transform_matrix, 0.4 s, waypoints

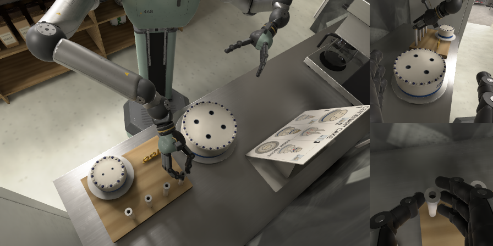R 732 -14 165, 77 25 -59, 33 -95 3, 18, tips 0 -17 144, 23 14 146, 0 19 147, -23 14 146. L 369 285 283, 61 -74 -29, -77 -64 0, 126, tips 0 76 145, 23 -74 147, 0 -74 147, -23 -74 147. Camera 940 -121 932, -45 17 -88, 18 98 10
right matrix: 0.554 0.325 0.767 0.732 0.214 -0.945 0.246 -0.014 0.805 0.028 -0.593 0.165; gripper: 0.018; thumb: 0.000 -0.017 0.144; index: 0.023 0.014 0.146; middle: 0.000 0.019 0.147; ring: -0.023 0.014 0.146
left matrix: 0.188 -0.770 0.609 0.369 -0.222 -0.637 -0.738 0.285 0.957 0.003 -0.291 0.283; gripper: 0.126; thumb: 0.000 0.076 0.145; index: 0.023 -0.074 0.147; middle: 0.000 -0.074 0.147; ring: -0.023 -0.074 0.147

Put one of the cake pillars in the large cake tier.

right matrix: 0.541 0.378 0.751 0.729 0.246 -0.926 0.288 -0.010 0.804 0.028 -0.594 0.234; gripper: 0.003; thumb: 0.000 -0.013 0.142; index: 0.023 0.013 0.145; middle: 0.000 0.011 0.145; ring: -0.023 0.012 0.145
left matrix: 0.187 -0.770 0.610 0.369 -0.223 -0.637 -0.737 0.285 0.957 0.001 -0.291 0.283
